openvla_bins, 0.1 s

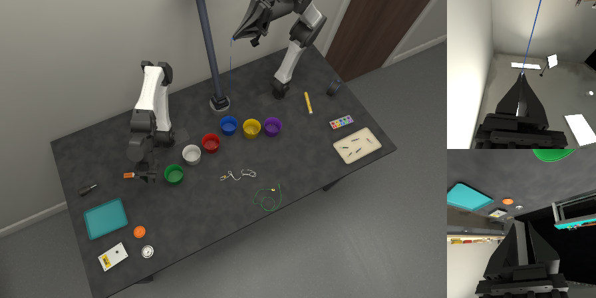R -279 119 1118, 0 92 39, 100 -2 6, 25. L 38 -335 867, -79 48 -38, 60 74 -31, 3. Camera 2033, 0 -41 -91

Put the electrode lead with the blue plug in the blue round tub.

128 128 128 128 128 128 86 128 133 139 132 132 126 0
